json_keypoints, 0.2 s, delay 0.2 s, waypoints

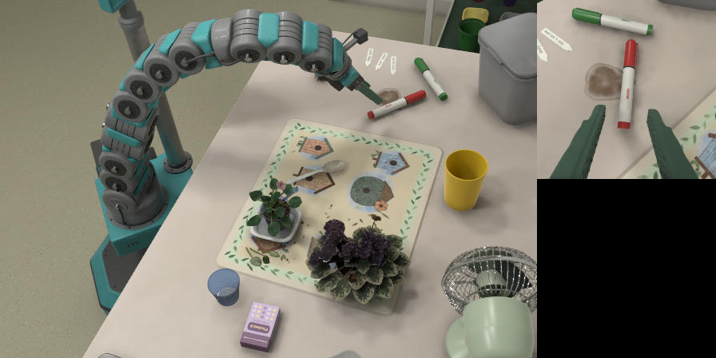R 289 619 834, -3 58 -82, 100 6 0, 46. Camera 1307 101 1894, -63 15 -76, 35 93 -11
{"arm": {"points": [293.1, 550.0, 931.9, 256.4, 617.2, 833.8, 322.2, 621.2, 834.1]}}

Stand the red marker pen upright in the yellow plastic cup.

{"arm": {"points": [293.0, 559.6, 903.7, 259.0, 623.2, 803.2, 318.9, 626.9, 803.2]}}
